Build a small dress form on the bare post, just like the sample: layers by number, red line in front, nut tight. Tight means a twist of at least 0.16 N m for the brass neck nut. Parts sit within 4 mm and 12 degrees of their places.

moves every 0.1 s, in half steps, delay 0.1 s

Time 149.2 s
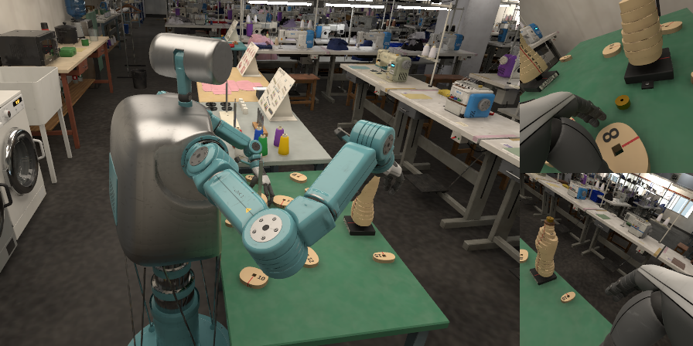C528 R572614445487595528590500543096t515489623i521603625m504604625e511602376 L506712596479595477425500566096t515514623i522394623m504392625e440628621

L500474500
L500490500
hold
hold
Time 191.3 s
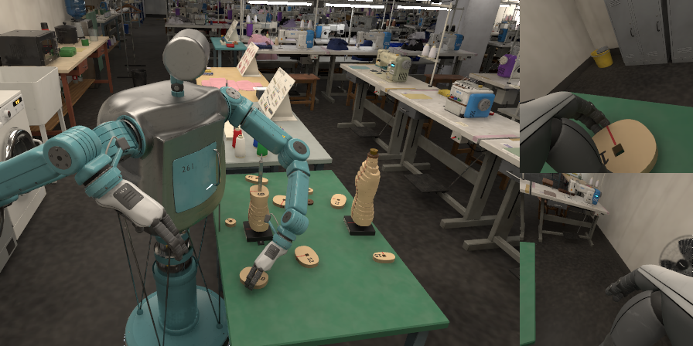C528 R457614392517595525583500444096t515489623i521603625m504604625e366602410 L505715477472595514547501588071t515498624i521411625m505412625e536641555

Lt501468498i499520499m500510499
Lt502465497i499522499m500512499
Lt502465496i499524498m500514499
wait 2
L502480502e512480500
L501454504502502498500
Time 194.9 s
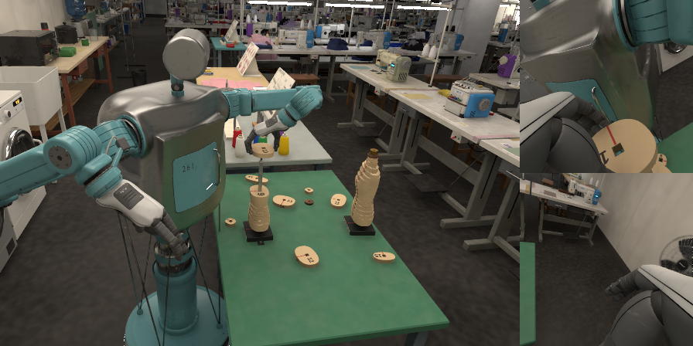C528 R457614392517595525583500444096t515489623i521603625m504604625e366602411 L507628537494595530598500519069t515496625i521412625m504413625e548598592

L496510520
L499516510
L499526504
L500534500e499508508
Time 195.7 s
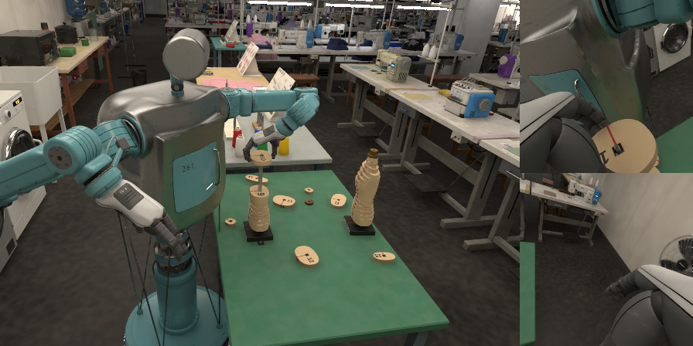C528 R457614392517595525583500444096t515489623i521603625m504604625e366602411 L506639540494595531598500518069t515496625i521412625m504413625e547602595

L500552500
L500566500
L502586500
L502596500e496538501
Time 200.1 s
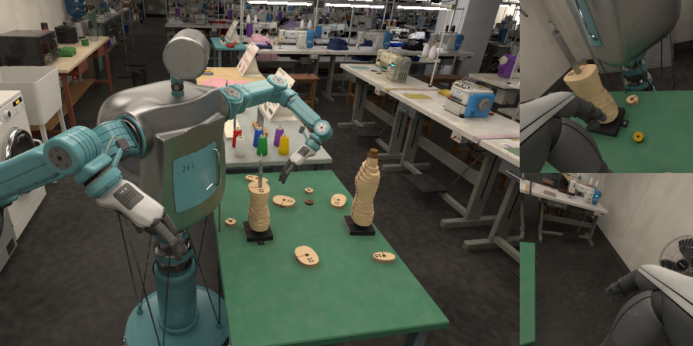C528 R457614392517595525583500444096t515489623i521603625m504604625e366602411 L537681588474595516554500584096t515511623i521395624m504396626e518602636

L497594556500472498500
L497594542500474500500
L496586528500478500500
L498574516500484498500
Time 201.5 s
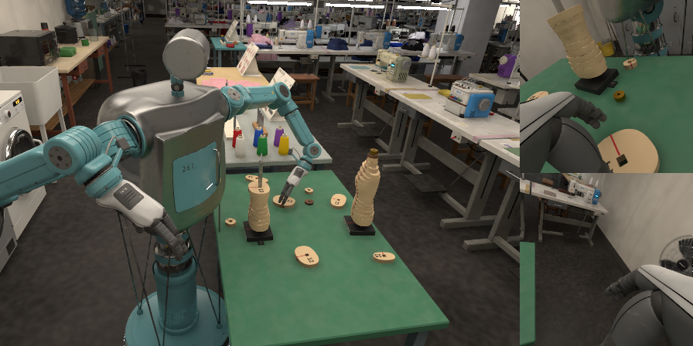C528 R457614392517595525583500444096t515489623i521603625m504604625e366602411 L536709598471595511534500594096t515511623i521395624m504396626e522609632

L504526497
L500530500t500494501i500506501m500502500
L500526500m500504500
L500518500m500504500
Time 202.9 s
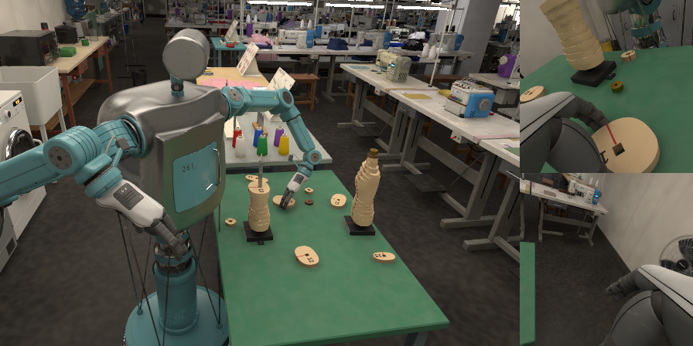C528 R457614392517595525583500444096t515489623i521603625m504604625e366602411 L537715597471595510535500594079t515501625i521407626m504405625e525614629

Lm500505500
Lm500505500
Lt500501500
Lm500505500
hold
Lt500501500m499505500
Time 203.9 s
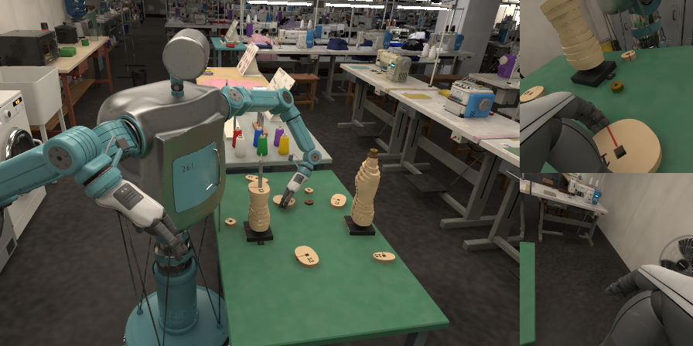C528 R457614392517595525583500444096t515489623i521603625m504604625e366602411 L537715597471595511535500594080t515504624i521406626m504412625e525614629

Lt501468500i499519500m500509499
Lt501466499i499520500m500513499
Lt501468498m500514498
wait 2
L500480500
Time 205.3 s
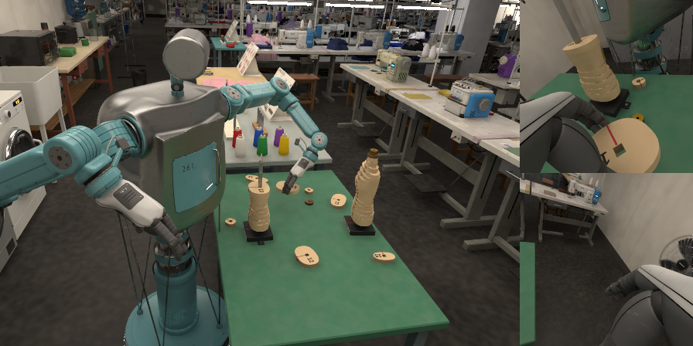C528 R457614392517595525583500444096t515489623i521603625m504604625e366602411 L539688582473595515549500587073t515499625i521410626m504412625e523606632

L504436408498536500500t500469498
L502438405498536502500
L500442403500536502500e559516431
L496444401500536500500e560510421
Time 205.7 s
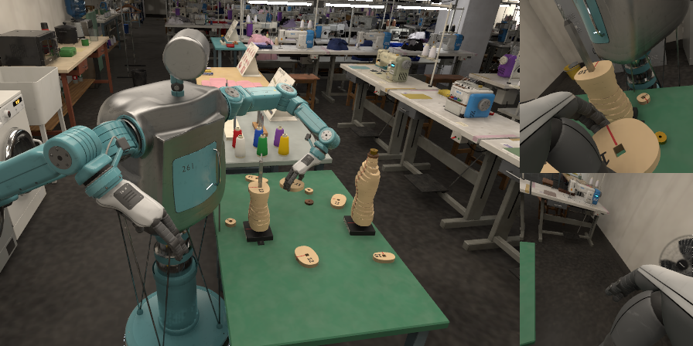C528 R457614392517595525583500444096t515489623i521603625m504604625e366602411 L540674563478595521570500571073t515499625i521410626m504412625e533610621

L492446400500538500500
L488448402500536502500
L486452401500536502500
L482454401500536500500
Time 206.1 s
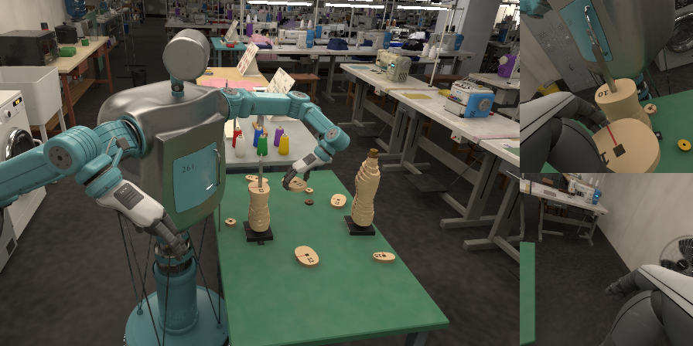C528 R457614392517595525583500444096t515489623i521603625m504604625e366602410 L539663543484595527586500550073t515499625i521410626m504412625e544611601

L476454400500536500500e533492385
L470454399500536500500e523486382
L466456401498536500500e513486379
L460460404498536500500e503486379
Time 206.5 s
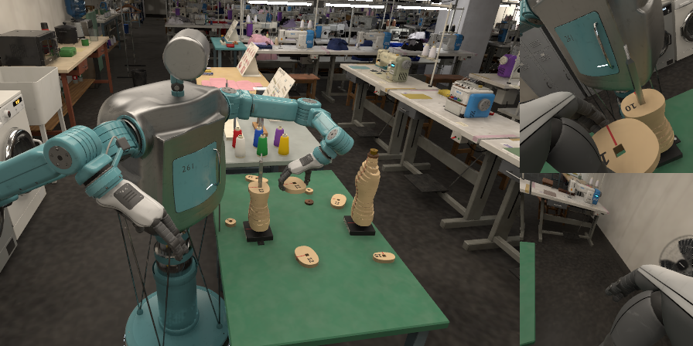C528 R457614392517595525583500444096t515489623i521603625m504604625e366602411 L534653522492595530597500525073t515499625i521410626m504412625e550609576

L453460407500536500500e493482378
L447460411500536500500e485476381
L440458414500536500500e474466384
L438458418500528500500e467458395
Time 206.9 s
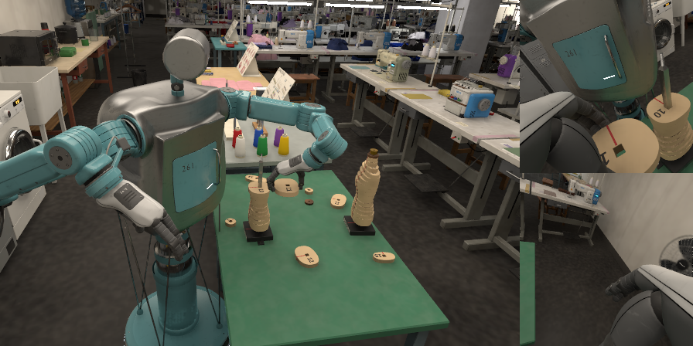C528 R457614392517595525583500444096t515489623i521603625m504604625e366602410 L524645503500595531600500499073t515499625i521410626m504412625e547604551

L433456421498520500500e460460402
L433456427e458468416
L434454431e457472426
L443456438e458476436
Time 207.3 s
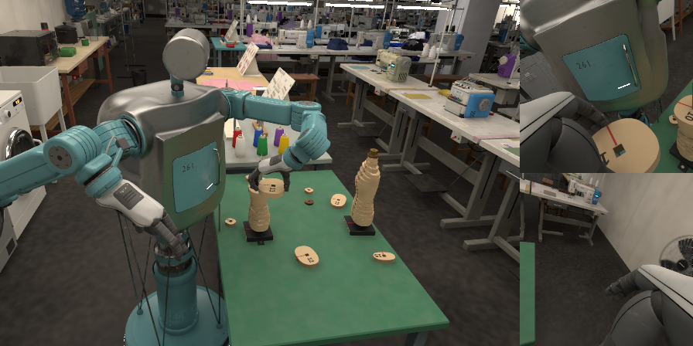C528 R457614392517595525583500444096t515489623i521603625m504604625e366602411 L510636487504595531599500487073t515499625i521410626m504412625e538597533

L452458448e459474444
L463466461
L471474472
L484486484e484484484
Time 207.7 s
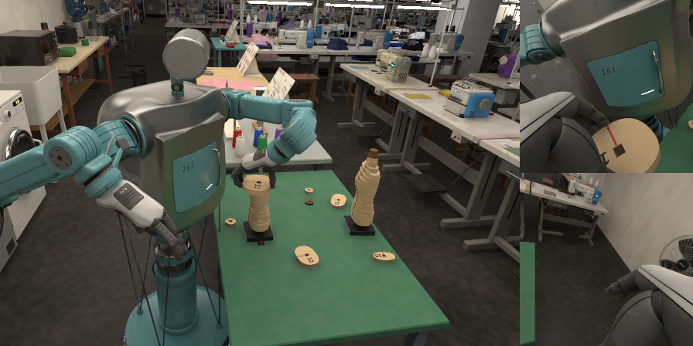C528 R457614392517595525583500444096t515489623i521603625m504604625e366602411 L501628477504595531599500487073t515499625i521410626m504412625e530593523

L495494493
hold
hold
hold
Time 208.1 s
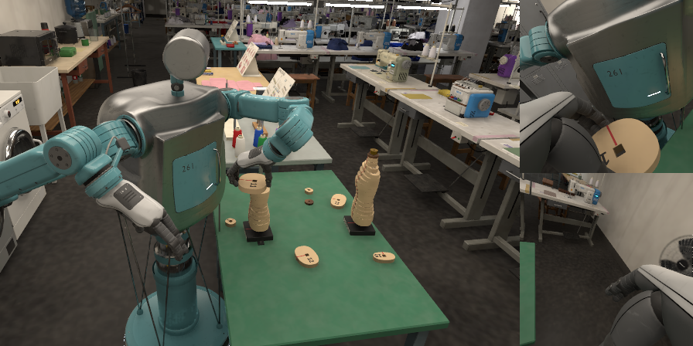C528 R457614392517595525583500444096t515489623i521603625m504604625e366602411 L499627475504595530599500487073t515499625i521410626m504412625e529591523

B499501501
B496505510
B491511527
B485518544
B480523556
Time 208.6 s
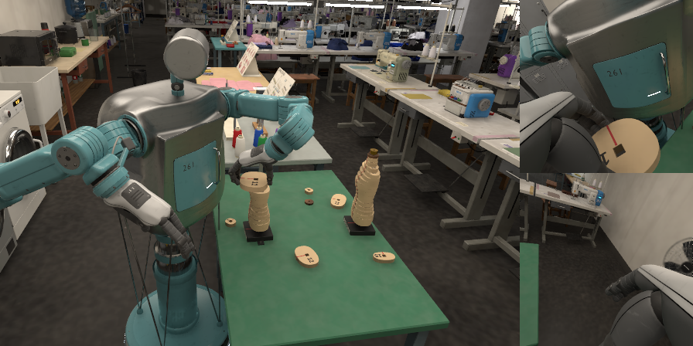C528 R464615397516595527586500448096t515489623i521603625m504604625e374602412 L502627483502595531600500493073t515499625i521410626m504412625e529591536

B478526562
B479525561
Lt500469498i500519499 B482522552
B487516538
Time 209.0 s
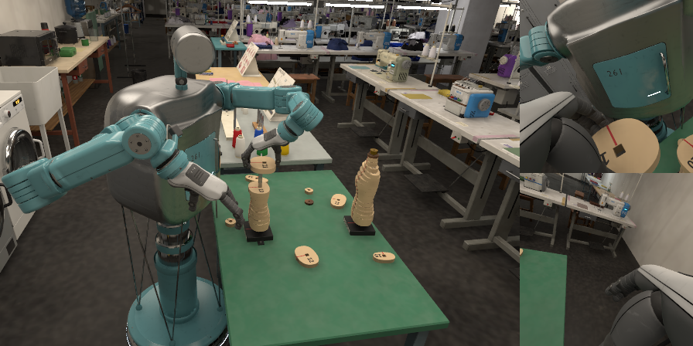C528 R486614421511595529594500465096t515489623i521603625m504604625e395602419 L508627512497595530599500511073t515499625i521410626m504412625e525591568

B493508520
hold
hold
hold
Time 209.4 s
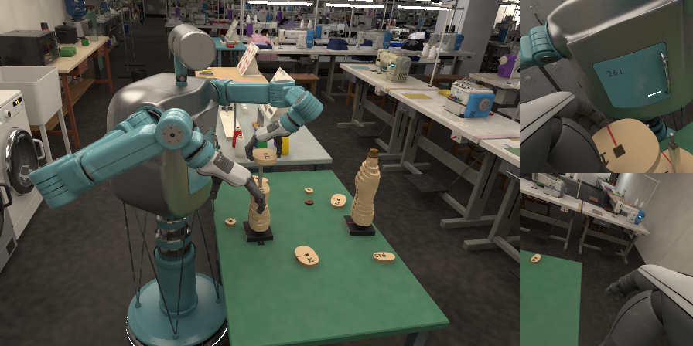C528 R491614428509595529595500470096t515489623i521603625m504604625e399602420 L508627520495595530599500516073t513499625i521411626m504412625e524591574

hold
hold
hold
L499500504
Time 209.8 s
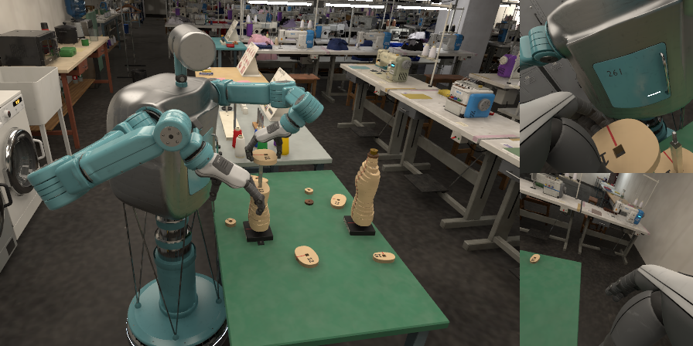C528 R491614428509595529595500470096t515489623i521603625m504604625e399602420 L508627520495595530599500516073t513499625i521411626m504412625e524591574

L494502531500498500500
L490502561
L488504575500496500500t503468498
L489504573e524504582
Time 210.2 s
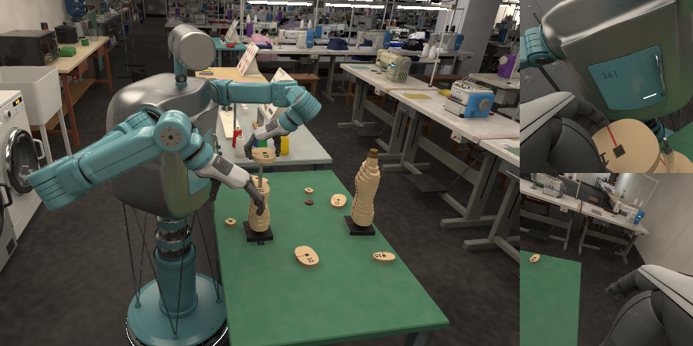C528 R491614428509595529595500470096t515489623i521603625m504604625e399602420 L507627528495595530599500517073t513499625i521411626m504412625e529592586

L491504557e514500562
L495506540500498502500
L497510524
L498516512
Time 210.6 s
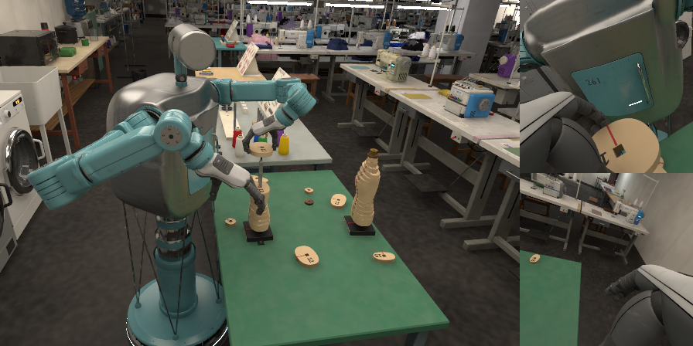C528 R491614428509595529595500470096t515489623i521603625m504604625e398601420 L505628539494595530598500519073t514499625i521411626m504412625e531593596

L499524504
L500532500
L500538500
L500538500
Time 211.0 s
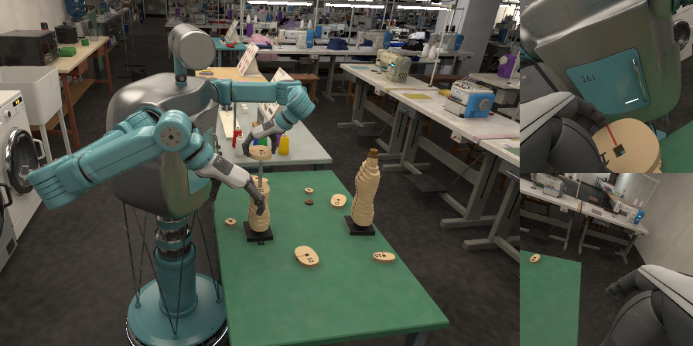C528 R491614428509595529595500470096t515489623i521603625m504604625e398601420 L505634540494595530598500519073t514499625i521411626m504412625e531597597

L500538500
L500540500e502514500
L500552500
L500564500
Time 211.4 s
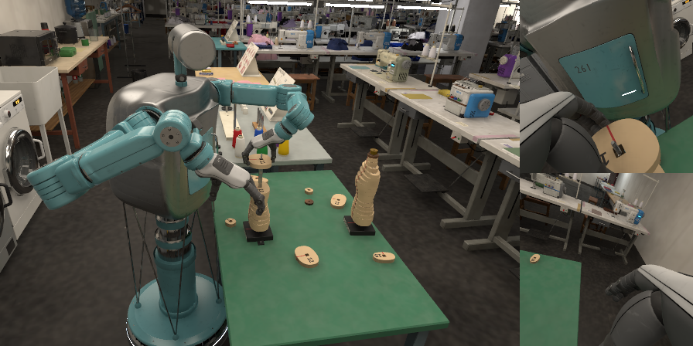C528 R491614428509595529595500470096t515489623i521603625m504604625e399602420 L505643540494595530598500519073t514499625i521411626m504412625e532601597

L500576502
L498580502
L500568502e496530498
L500546500
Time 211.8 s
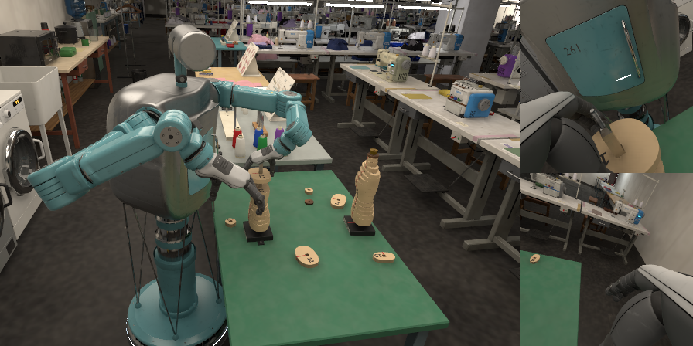C528 R491614428509595529595500470096t515489623i521603625m504604625e399602420 L505658540494595530598500519073t513499625i521411626m504412625e531610597

L500526500t504468499m500513499
L500518500
L500512502
L500508502
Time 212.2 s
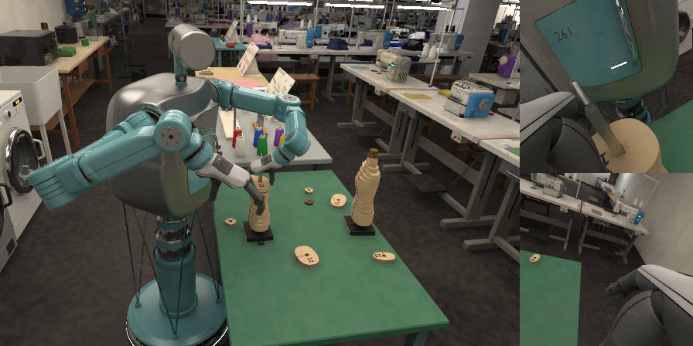C528 R491614428509595529595500470096t515489623i521603625m504604625e399602420 L505664540494595530598500519073t514499625i521411626m504412625e531612597

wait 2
L500502502t503476500i499514500m500510499
Lt501492501i500505500m500503500
Lt500501500i500499500m500499500
Lt500501500i500499500
Lt500501500i500498500m500498500
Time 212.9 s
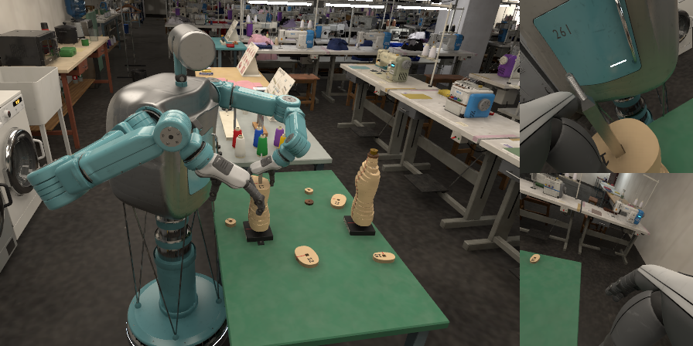C528 R491614428509595529595500470096t515489623i521603625m504604625e399602420 L505664540494595530598500519077t514502625i521409626m504411625e531612597

Lt500502500i500498500m500498500
Lt500505500i500493500m500493500
Lt501509499i500491500m500486500
Lt501507499i500491500
Lt501503499i500495499m501493499
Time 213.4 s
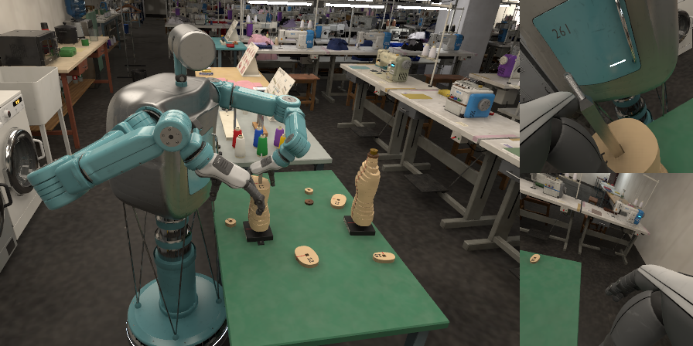C528 R491614428509595529595500470096t515489623i521603625m504604625e399602420 L505664540494595530598500519093t515509624i521400626m503400626e531612597

hold
hold
L500498498t500499500
L502482486
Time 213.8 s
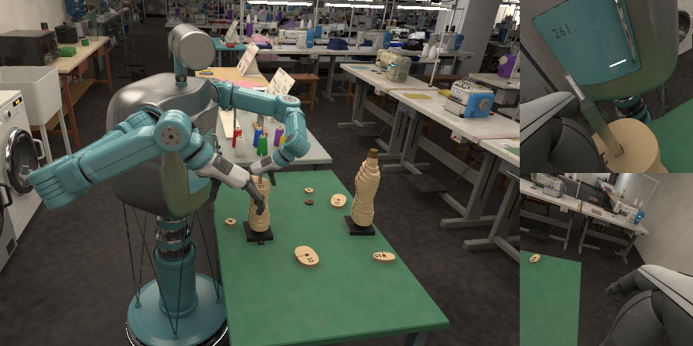C528 R491614428509595529595500470096t515489623i521603625m504604625e399602420 L505664540494595530598500519096t515510624i521400626m504397625e531612597

L504464472
L507448459500498500500
L508438457500494500500
L503424490500490500500e504456501
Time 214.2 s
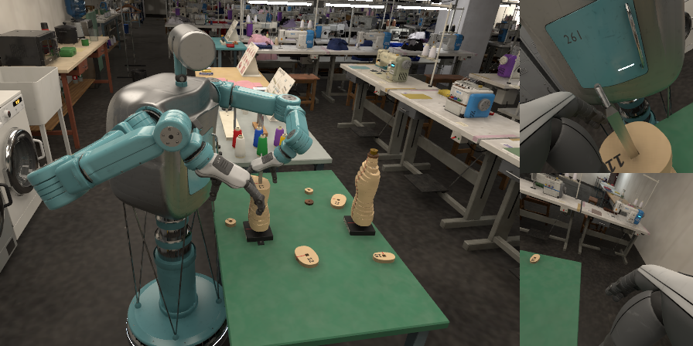C528 R491614428509595529595500470096t515489623i521603625m504604625e399602420 L506656534493595530598500520096t515510623i521400626m504397625e530607590

L500418532500486500500t500498501i500499500m500502501e512452546
L507426555500486500500
L517444555500488500500
L527464538502492500500m500501500
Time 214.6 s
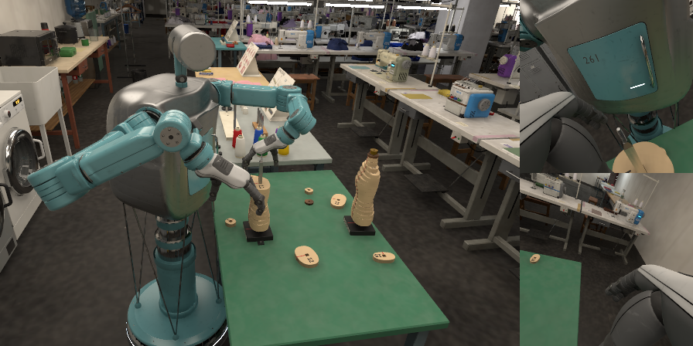C528 R491614428509595529595500470096t515489623i521603625m504604625e399602420 L507641540491595529596500529094t515508624i521399626m504398626e532599601

L531478522
L523490509
L510496503
hold
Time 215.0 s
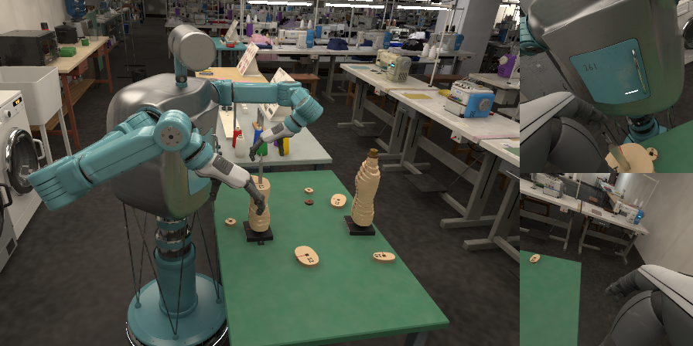C528 R491614428509595529595500470096t515489623i521603625m504604625e399602420 L512636544490595529595500531093t515508624i521399626m504399625e532598604

hold
hold
B501499497
B503497487
B505495473
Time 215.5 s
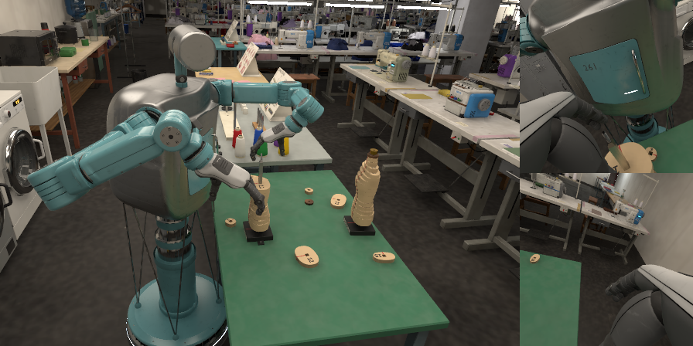C528 R490614428509595529595500469096t515489623i521603625m504604625e397602420 L512636544491595529595500530093t515508624i521399626m504399625e533598601

B507492460
B510490449
B512488439
B513486432
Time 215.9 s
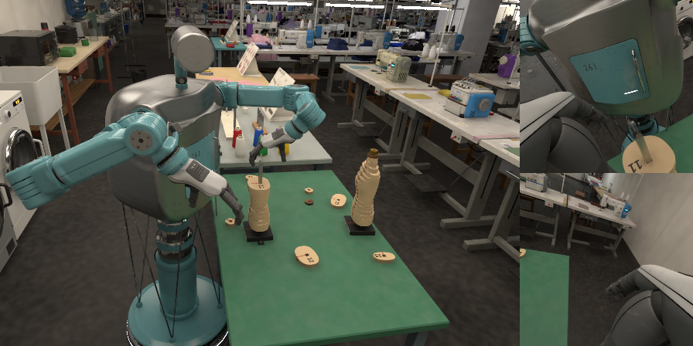C528 R475614415513595528590500457096t515489623i521603625m504604625e380602420 L512636527495595530598500518093t515508624i521399626m504399625e541598579

B513485428
B513485426
B513485427
B512486431
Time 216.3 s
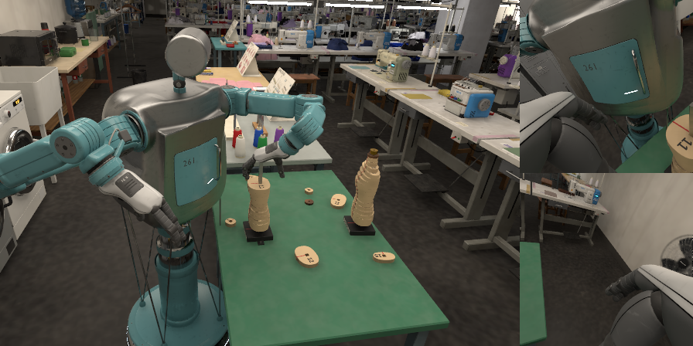C528 R446614399519595524578500438096t515489623i521603625m504604625e354602425 L507636500501595531600500496093t515508624i521399626m504399625e547598544

B511487438
B510489447
B508492458
B506495470
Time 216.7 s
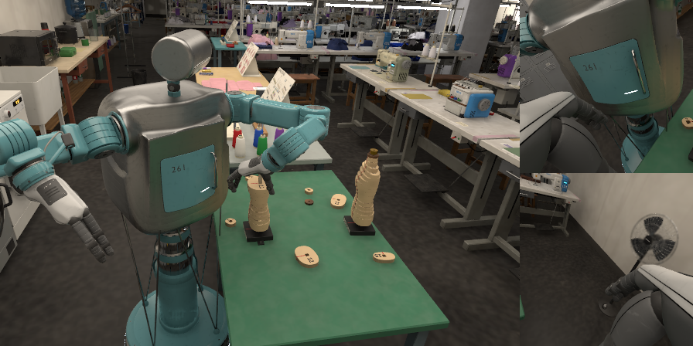C528 R420614390523595520566500425096t515489623i521603625m504604625e336602432 L498636479507595530598500478093t515508624i521399626m504399625e546598518

B503497484
hold
hold
hold
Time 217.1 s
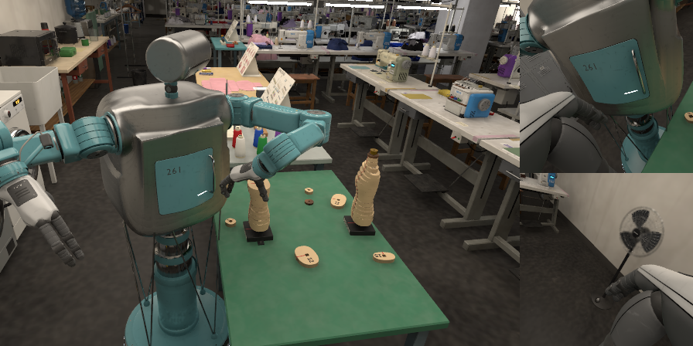C528 R414614389524595519563500422096t515489623i521603625m504604625e333602433 L496636474508595530597500474093t515508624i521399626m504399625e545598513

hold
hold
hold
hold
L513516508500496500500
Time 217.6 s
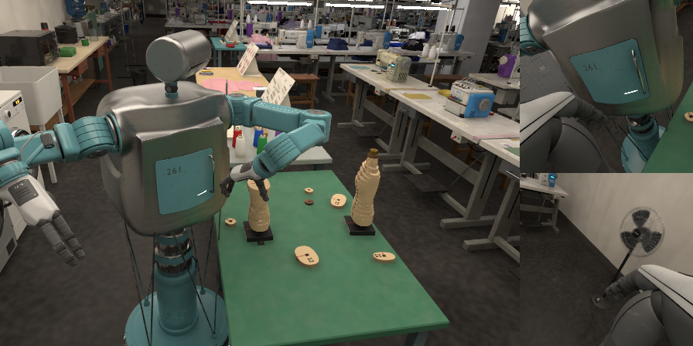C528 R414614389524595519563500422096t515489623i521603625m504604625e333602433 L496636475508595530597500474093t515508624i521399626m504399625e545598513

L528536516500492500500
L545554526500486500500
L557562531500484500500
L564570536500482500500
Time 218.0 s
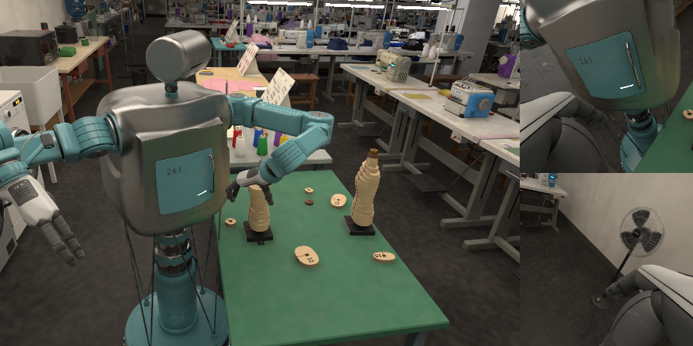C528 R414614389524595519563500422096t515489623i521603625m504604625e333602433 L502645478506595530598500481093t515508624i521399626m504399625e551604522

L570572539500480500500e531528572
L571572541500480500500e527524574
L573572544500480500500e521524569
L573574542500480500500
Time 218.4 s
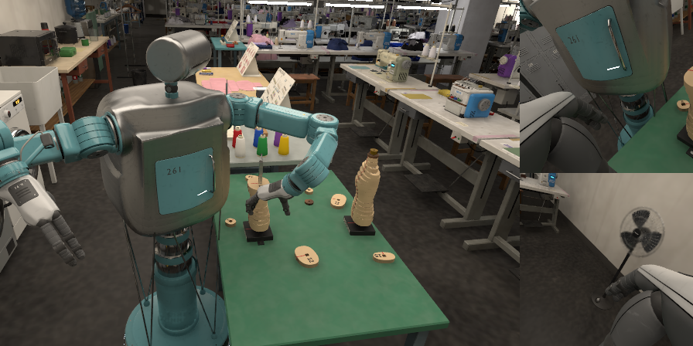C528 R414614389524595519563500422096t515489623i521603625m504604625e333602433 L517659486501595531600500495093t515508624i521399626m504399625e556610537

L573572542500480498500
L571572541500480498500
L571574541500480500500
L570578539500480500500
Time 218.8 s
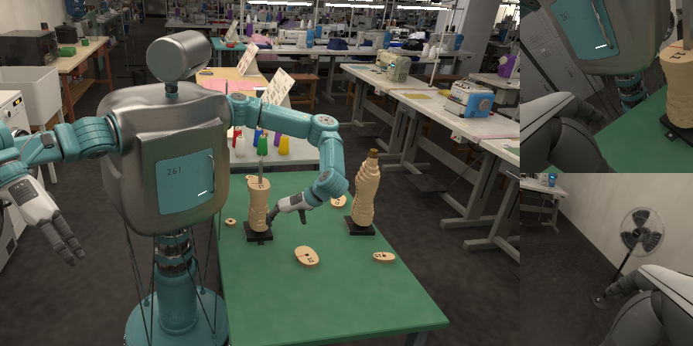C528 R414614389524595519563500422096t515489623i521603625m504604625e333602433 L532675495497595531600500510093t515508624i521399626m504399625e558616549

L566580537500480498500e498522530
L560582534500480498500e496522520
L555584531500482498500e493528511
L541582525500484498500e492532503
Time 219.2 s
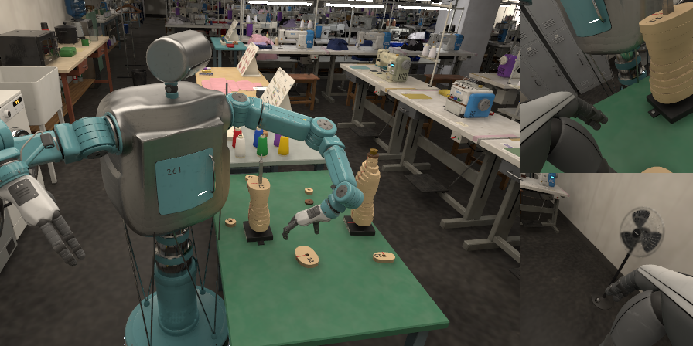C528 R414614389524595519563500422096t515489623i521603625m504604625e333602433 L545692503492595530597500524093t515508624i521399626m504399625e557621553

L528574516498486498500e490532497
L517560508498488500500e491528493
L509546505500490500500
L502526502
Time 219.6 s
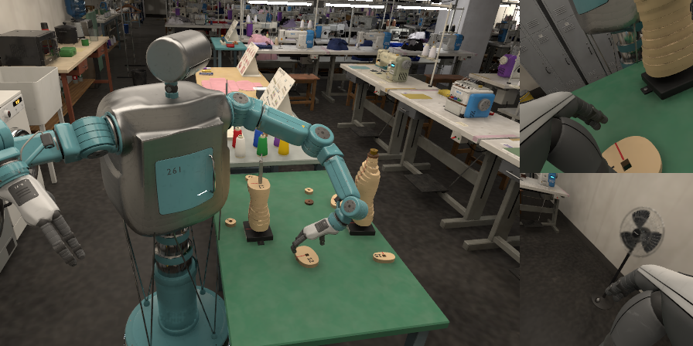C528 R414614389524595519563500422096t515489623i521603625m504604625e333602433 L551706506489595529594501534093t515508624i521399626m504399625e555628552

hold
L500500498498500498500
L500500500
hold
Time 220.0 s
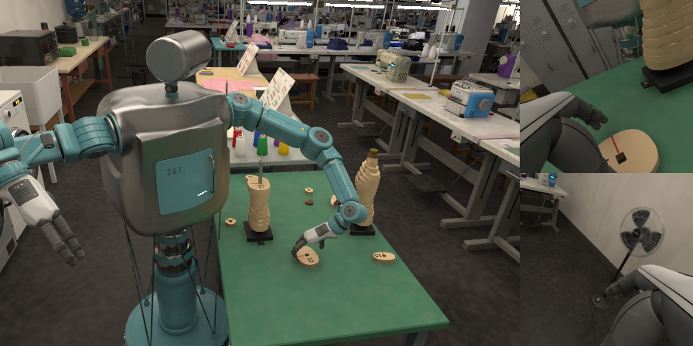C528 R414614389524595519563500422096t515489623i521603625m504604625e333602433 L551708506489595529594500535093t515508624i521399626m504399625e555628552

hold
L499508496500504500500
L499516494500506500500
L499524494
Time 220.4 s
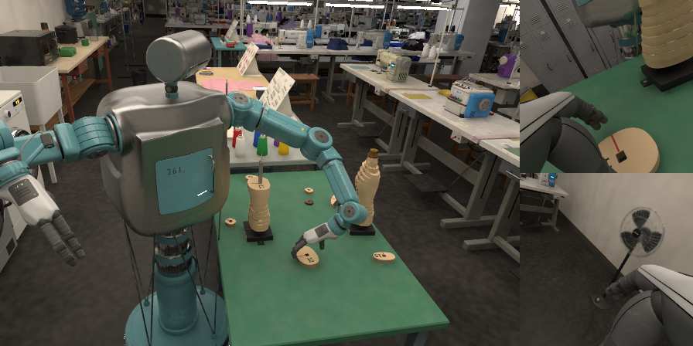C528 R414614389524595519563500422096t515489623i521603625m504604625e333602433 L551710505490595529594500533093t515508624i521399626m504399625e554629550

L500528498t500498500m500502500
L500526500t500496500i500503500m500505500
L498520500t500496500
L500510500t500496500i500503500m500504500
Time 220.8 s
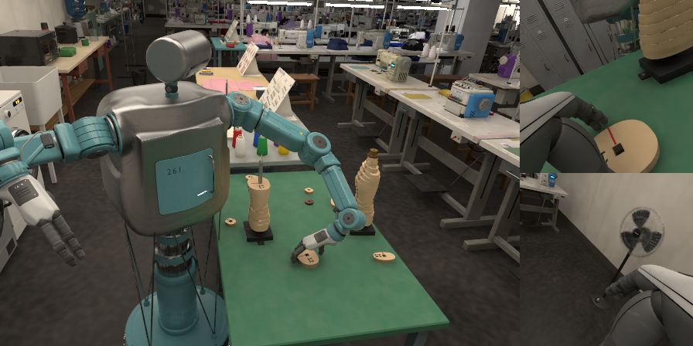C528 R414614389524595519563500422096t515489623i521603625m504604625e333602433 L550715505490595529594500533086t515504625i521402626m504403625e552632547

L500504500i500503500
Lt500497500i500501500
Lt500491501i500505501m499504500
Lt501480501i500511501m499508500
Lt501469499i500519501m499513500
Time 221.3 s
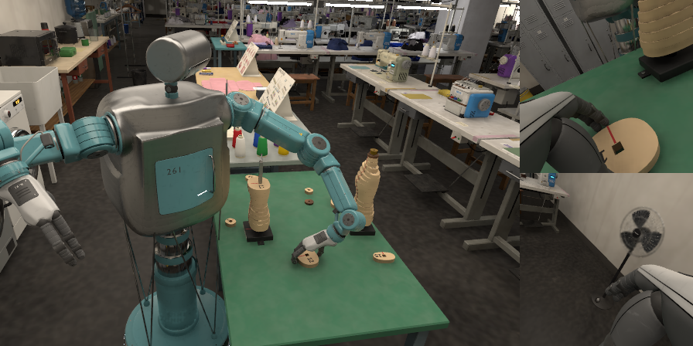C528 R414614389524595519563500422096t515489623i521603625m504604625e333602433 L550715505490595529595500533077t515497625i521406626m505404625e552632547

Lt501471497i500519500m500513500
Lt501472496i499521499m500511499
Lm500511499
Li499521499
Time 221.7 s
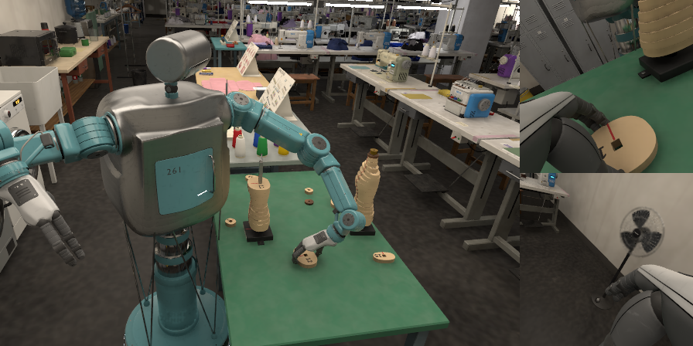C528 R414614389524595519563500422096t515489623i521603625m504604625e333602433 L550715505490595529595500533067t515492625i521409626m504409625e552632547

hold
Lt502472496
hold
L502490502
L502470502
L498446498500502500500
L494426497500506500500
